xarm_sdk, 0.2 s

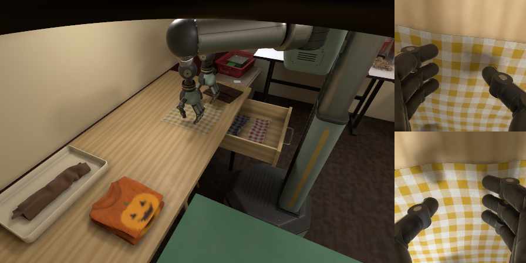R 457 20 834, -4 -1 -100, -100 1 4, 50, tips 0 -35 145, 23 33 147, 0 33 147, -23 33 147. L 459 213 834, -4 0 -100, 100 -1 -4, 50, tips 0 35 145, 23 -33 147, 0 -32 147, -23 -33 147. Base. Camera 79 967 1446, 32 -70 -64, -91 -42 1
right.set_servo_cartesian([457.2, 20.0, 834.1, 177.6, -0.4, -90.4])
right.set_gripper_position(338)
right.move_thumb(0.0, -34.8, 144.9)
right.move_index(23.0, 32.5, 146.7)
right.move_middle(0.0, 33.0, 146.6)
right.move_ring(-23.0, 32.5, 146.6)
left.set_servo_cartesian([459.3, 213.0, 834.1, -177.6, 0.2, 89.6])
left.set_gripper_position(334)
left.move_thumb(0.0, 34.8, 144.9)
left.move_index(23.0, -32.6, 146.7)
left.move_middle(0.0, -32.5, 146.5)
left.move_ring(-23.0, -32.6, 146.6)
base.move(0.0, 0.0, 0.0)

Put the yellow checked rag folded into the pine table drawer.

right.set_servo_cartesian([476.4, 21.9, 829.2, 178.1, -0.5, -90.4])
right.set_gripper_position(339)
right.move_thumb(0.0, -34.8, 144.5)
right.move_index(23.0, 33.4, 146.7)
right.move_middle(0.0, 33.3, 146.6)
right.move_ring(-23.0, 33.5, 146.7)
left.set_servo_cartesian([479.2, 208.7, 830.1, -177.9, 0.2, 89.6])
left.set_gripper_position(338)
left.move_thumb(0.0, 35.2, 145.0)
left.move_index(23.0, -32.9, 146.7)
left.move_middle(0.0, -33.4, 146.6)
left.move_ring(-23.0, -32.8, 146.6)
base.move(-0.2, 0.0, 0.0)
